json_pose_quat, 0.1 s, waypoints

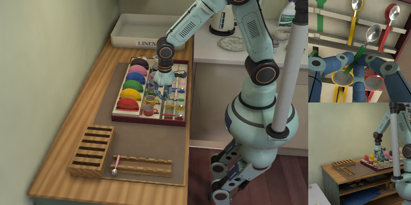R 398 59 101, 0 1 -100, 30 96 1, 4, tips 0 -18 146, 6 2 148, -5 1 147. Base. Camera 315 1126 940, 9 -77 -63, -99 -12 0
{"arm": {"position": [0.398, 0.059, 0.101], "rotation": [0.001, 0.150, 0.989, 0.003], "gripper": 0.004, "thumb": [0.000, -0.018, 0.146], "index": [0.006, 0.002, 0.148], "middle": [-0.005, 0.001, 0.147]}, "base": [0.000, 0.000, 0.000]}

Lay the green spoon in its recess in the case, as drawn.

{"arm": {"position": [0.380, 0.006, 0.089], "rotation": [0.000, 0.051, 0.999, -0.001], "thumb": [0.000, -0.011, 0.143], "index": [-0.008, -0.005, 0.139], "middle": [0.007, -0.004, 0.140]}, "base": [-0.001, 0.000, 0.000]}
